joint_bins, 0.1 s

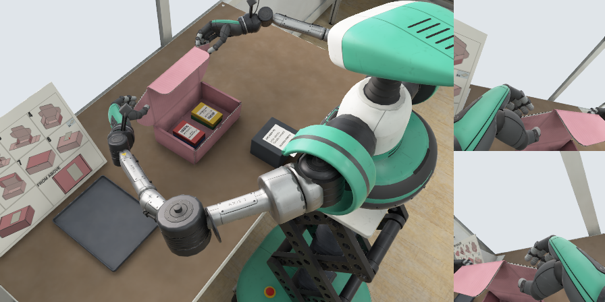R joints 44 42 -39 80 108 -38 20, 613 -129 200, 0 93 -36, 100 0 0, 34, tips 15 22 125, 21 71 125, 4 71 125, -13 71 122, -27 74 109. L joints 79 60 -95 82 -9 23 163, 604 187 200, 6 -92 -38, -100 -7 0, 33, tips 15 -23 124, 21 -71 125, 4 -71 125, -12 -72 122, -27 -73 109. Torso joints 331. Base. Camera -107 746 1164, 34 -49 -80, -80 -60 3

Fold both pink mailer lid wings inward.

128 128 128 128 128 128 128 66 128 130 128 128 126 128 128 126 128 128 126 128 128 126 128 128 128 128 128 128 128 128 67 128 126 128 128 130 128 128 130 128 128 130 128 128 130 128 128 128 128 128
